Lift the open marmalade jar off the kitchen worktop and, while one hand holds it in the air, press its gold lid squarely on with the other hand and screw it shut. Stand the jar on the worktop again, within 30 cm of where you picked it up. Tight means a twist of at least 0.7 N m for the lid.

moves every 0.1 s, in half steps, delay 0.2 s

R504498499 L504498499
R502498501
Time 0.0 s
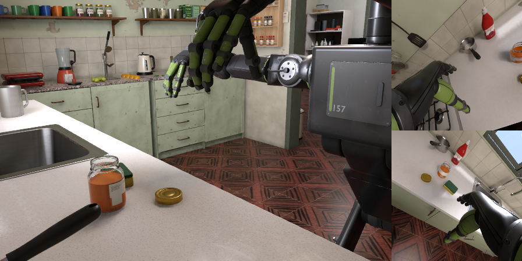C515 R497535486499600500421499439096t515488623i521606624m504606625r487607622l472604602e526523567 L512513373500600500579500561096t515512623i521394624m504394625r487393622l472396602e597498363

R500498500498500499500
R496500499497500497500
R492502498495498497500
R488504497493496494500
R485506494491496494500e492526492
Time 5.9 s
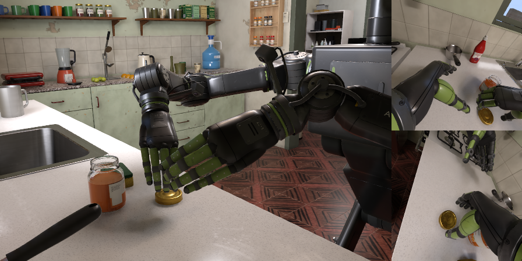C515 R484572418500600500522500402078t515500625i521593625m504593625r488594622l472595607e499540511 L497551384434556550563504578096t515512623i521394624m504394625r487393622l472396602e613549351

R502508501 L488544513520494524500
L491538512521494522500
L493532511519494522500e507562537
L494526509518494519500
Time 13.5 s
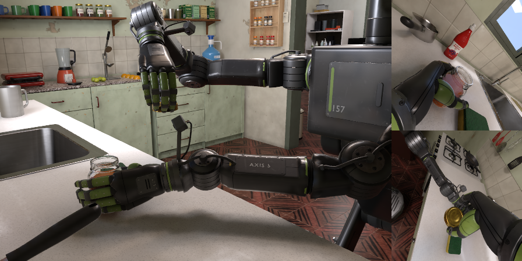C515 R482536444500600500528500404056t515509624i521580625m504580626r488573622l473576609e500525524 L449569415418519554555500583080t515502624i521407625m504406625r488405622l473416609e577561397

Lt500496500i500506500m500505500r500505500l499498500
Lt500501500i500505500m500505500r500505500
Li500506500m500505500r500505500
Li500505500m500505500r500505500
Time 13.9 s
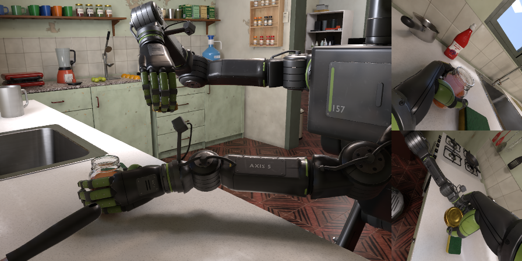C515 R482536444500600500528500404056t515509624i521580625m504580626r488573622l473576609e500525524 L449569415418519555556500583069t515498624i521415625m504412625r488411622l472415609e578561397

Li500505500m500505500r500505500
Li500505500m500505500r500505500
Li500505500m500505500r500505500
Li500505500m500505500r500505500
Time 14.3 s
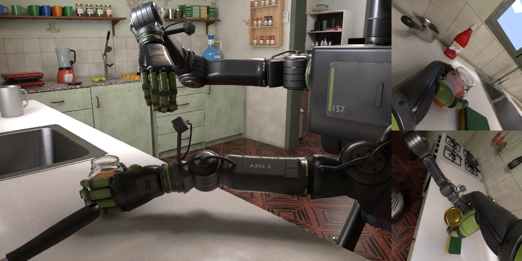C515 R482536444500600500527500404056t515509624i521580625m504580626r488573622l473576609e500525524 L449569415418519555555500583065t515500624i521421625m504419625r488418622l472415609e578561397

Li500505500m500505500r500499500
L504496499i500505500m500505500
L504490499i500499500m500505500e495486495
L506484500t500491501i500503500m500501500r500501500e497482487
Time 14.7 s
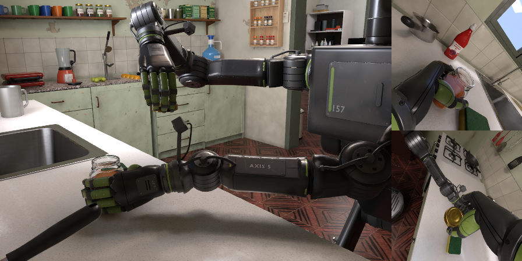C515 R482536444500600500528500404056t515509624i521580625m504580626r488573622l473576609e500525524 L449569415418519554555500583061t515501624i521426625m504424625r488418622l472415609e578561397

R505496497 L518472501500502500500t501474500i500511498m500504499r500503500l500501500e507494475
R508498494 L532466502500504500500t503460496i500519495m500508497r500505500l500502500e517502461
R516496486 L549460509499506502500t504461494i499523494m500512496r500506499
R523496477 L565462511500506500500t504465495i499523494m500514496r500507499l500502500
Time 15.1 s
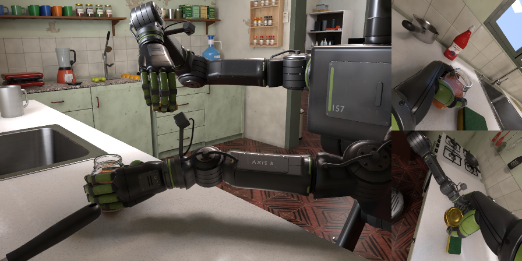C515 R482536444500600500527500404056t515509624i521580625m504580626r488573622l473576609e500525524 L452565415419519555556500583052t514492624i521426625m504424626r488419622l472416609e580560391

R529496468 L583470514500508500500l500502500
R535498462 L595478517500508500500m501513496r501507499l500502500e554518438
R542498453 L603488519500508500500i500523494l500502500e559520443
R546498446 L606492520500508500500e562524453
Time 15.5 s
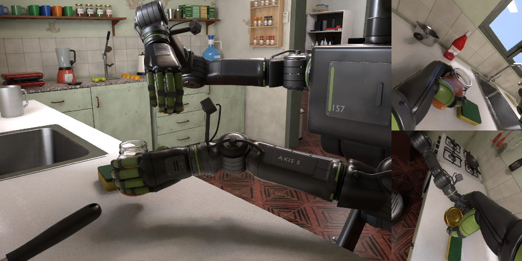C515 R488536437500600500528500404056t515509624i521580625m504580626r488573622l473576609e499525520 L469560418422519559560500580050t515491624i520426625m504425626r487420622l472418609e590565378

R546498444500500500500 L601494519500508500500e560522460
R545500448 L589496516500508500500r500507499l501503500e552516466
R537500456 L571496513500506500500e542510474
R530498465 L555496511500506500500e532504480
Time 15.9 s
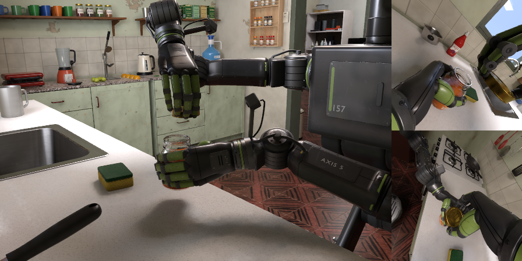C515 R497536426500600500528500404056t515509624i521580625m504580626r488573622l473576609e498524512 L490559422425519563564500577050t516491624i520426625m504425626r488420621l472418609e603570369

R524498473 L537496508e523500485
R517498482 L522496504500504500500
R511498490 L512494501
R507498498
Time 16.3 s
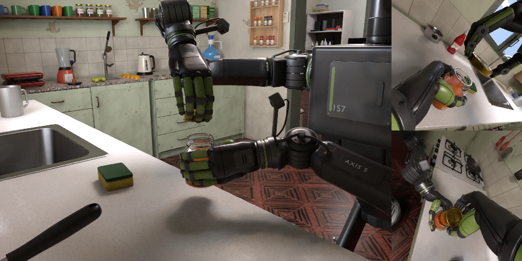C515 R502536419500600500528500404056t515509624i521580625m504580626r488573622l473576609e498524507 L499559423427519565566500575050t516491624i520427625m504425626r487420621l472419609e609570366

Lt501467495m500513495l500503500
hold
hold
R506504502502500501500
R508512502
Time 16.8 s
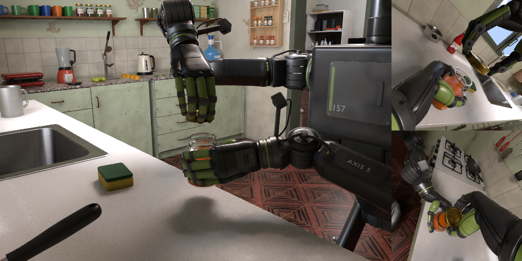C515 R502536419500600500528500404056t515509624i521580625m504580626r488573622l473576609e498524506 L499559423427519565567500575050t516491624i520427625m504426625r487421621l472419609e609570365

R508522502504500499500
R506528502
R504528501e500510508
R504524501 Lt500466495r501507499l500504501
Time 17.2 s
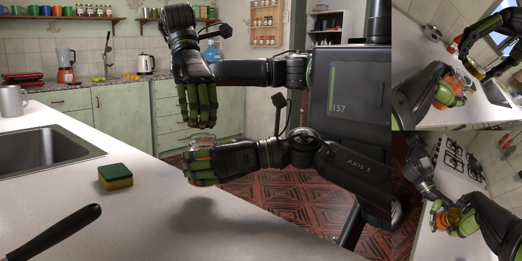C515 R503541419501600502528502404056t515509624i521580625m504580626r488573622l473576609e498526507 L499559423427519565567500575050t516491624i520427625m504426625r487421621l472419609e609570365

R504518501
R504514499
R504508499 Lt500466495l501502500
R504508501
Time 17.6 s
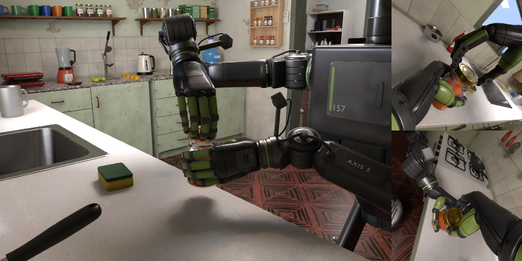C515 R503546419501600502528502404056t515509624i521580625m504580626r488573622l473576609e498528509 L499559423427519565567500575050t515491624i520427625m504426625r487421621l472419609e609570365

R502508501
R502508501t500504500i499498500
R504504501t500501500i500499500m500499500
R504504501t500499500i500501500m500501500r500501500l500501500
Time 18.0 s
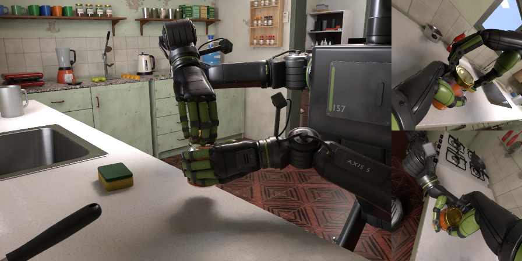C515 R503548419501600502528502404056t515509624i521581625m504580626r488573622l473576609e498529509 L499559423427519565567500575050t515491624i520427625m503426625r488421621l472419609e609570365

Rt500498500i500502500m500502500r500502500l500502500
R502504499
hold
Rt500507500i500497500m500498500r500506500l500505500
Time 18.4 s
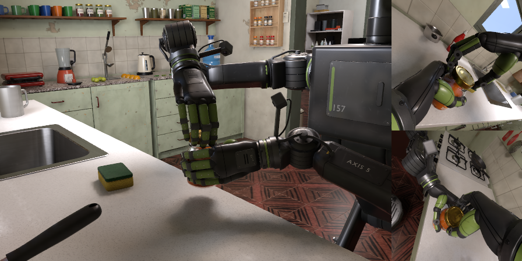C515 R503549420501600502528502404060t515507624i521582625m504582626r488575622l473577609e498529509 L499559423427519566567500574050t514491624i520427625m503426625r488421621l472419609e609570365

Rt501518498i500491499m500495499l500505500
Rt500505500i500498500m500499500r500500499l500499500
Rt500514499i499493500m500497499r500497500l500497500
Rt501522497i499488499m500495499
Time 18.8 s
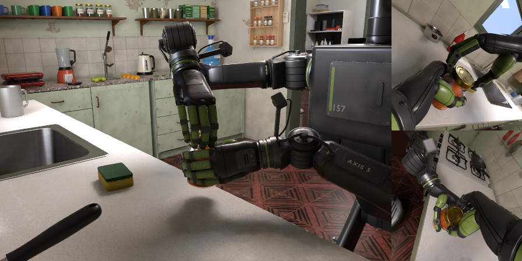C515 R503549420501600502528502404056t515511624i521581625m504581625r488579621l473581609e498530509 L499559423427519565567500575050t514491624i520427625m503426625r488421621l472419609e609570365

Rt501519498i500490499
Rt501517498i500490499m500494499r500498500l500498500
Rt500514499i500491499m500495499r500498500
Rt500511499i500493499
Rt501520497i499488498m500494499
R504498501t502534492i499481497m501490498
R504498499499516502500t503541489i499477496m501489498
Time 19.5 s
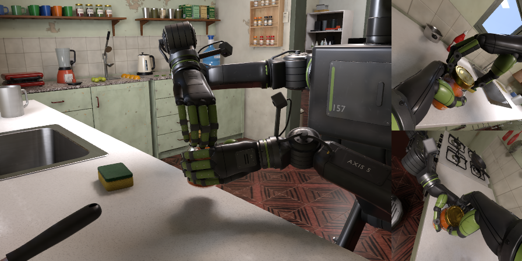C515 R503549420501600502527502404055t515511624i521581625m504580625r488575622l472577609e498530509 L499559423427519565567500575050t515491624i520427625m503426625r488421621l472419609e609570365

R504498499499542502500t503542488i500476495m501487497r500499500l500498500
R502498499501570502500t504541489
R502498499501592502500m500486497r500499500
R503498497501604504500
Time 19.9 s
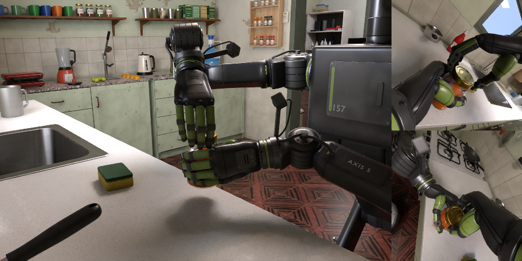C515 R503549420500600503498503400053t513513624i522581625m504580625r488574622l472575609e498528512 L499559423427519566567500574049t515491624i520427625m503426625r488421621l472419609e609570365

R501498496501608504500
R499498496499608504500t507541488e501466440
R499496498499606504500
R501496498501608502500e511446420
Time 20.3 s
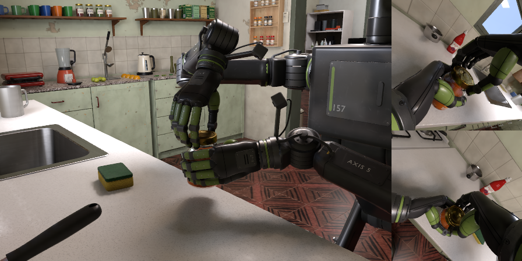C515 R503550419501600502428502430053t513512624i522580625m504580625r488574622l472575609e498522506 L499559423427519566567499574050t515491624i520427625m503425625r488421621l472419609e609570365

R501496498503608503500e522414419
R500496500503608505500e533402422
R499496502503608505500e545404423 Lm501513495r500507499l499502500
R497496503503608505500e554412423
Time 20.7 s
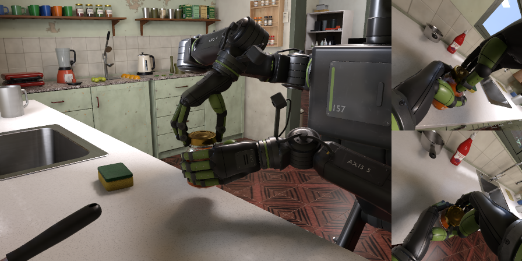C515 R503550419501600502400501502053t514512624i522580625m504580625r488574622l472575609e502507489 L499559423427519566567499574049t515491624i520427625m503425625r488421621l472419609e609570365

R497494503501610504500e559424425
R497496503501610504500e563440428 Ll500504500
R497496503501610502500t508541488i498476495e564456430
R499494504501600504500e545486442
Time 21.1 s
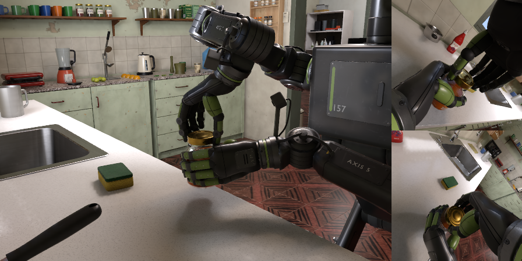C515 R502550419500600502432499573053t513512624i522580625m504580625r488574622l472575609e515490474 L499559423427519566567499574049t515491624i520427625m504425625r487421621l471419609e609570365

R499492504499586504500e524506457
R499496504499560502500t504522497i500488499m501493499e514510473
R499496502500528500500t499500500i501500500m501500500 Lt499467495l501504501
R499494502t499498500i501502500m500502500r500502500l500502500
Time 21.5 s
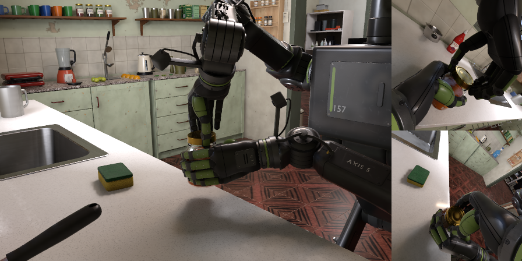C515 R502550420500600502487498599053t513512624i520581625m503580625r488574622l472575609e521489465 L499559423427519566567499574049t516491624i520427625m504426625r487421621l471419609e608570365

Rt501496500i500504500m500503500r500505500l500505500
Rt502491499i500509500m500509500r500514500l500513500 Ll500502500
Rt503493500i500506500m501509500r500513500l500512500
Rt502497500i500501500m500503500r500508500 L502496501
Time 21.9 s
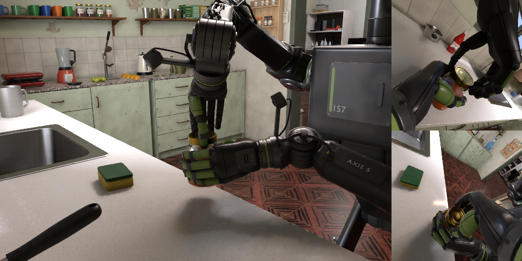C515 R502549420500600502490498599064t513507624i521586625m503585626r488580622l472582609e522489465 L499559423427519566567500574050t515491624i520427625m504426625r487421621l472419609e609570365

Rt502501500
R504500501500484500500t502499500i500501500m500499500r500503500l500502499
R504500501501458498500l500503499
R502498501499432498500r500502500l500502500
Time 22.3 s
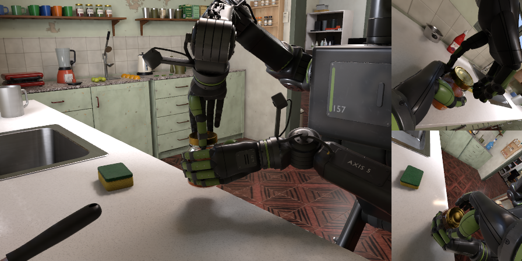C515 R502549420500600502485498599069t516505624i521588625m504589626r488588622l472589609e522489465 L499559423427519566567500574050t514491624i520427625m504426625r487421621l471419609e609571365

R502498501499412498500l500501500e496468538
R502498501499402498500t498498500
R504498501499398498500t498500500
R504498501501398498500t499501500e482480568
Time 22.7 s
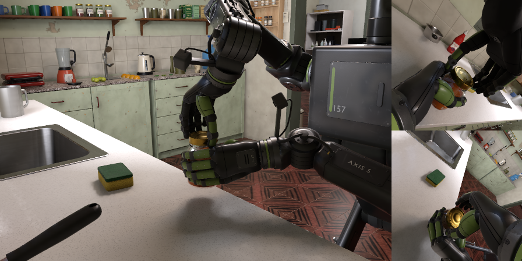C515 R502549419500600502431499572072t516503624i521590625m504589626r488590622l472591608e520482473 L499559423427519566567500575050t514491624i520427625m504426625r487421621l471419609e609571365

R504498499501398496500
R504498499499398496500e471500583
R504498501499398496500
R506498502499398498500e467524593
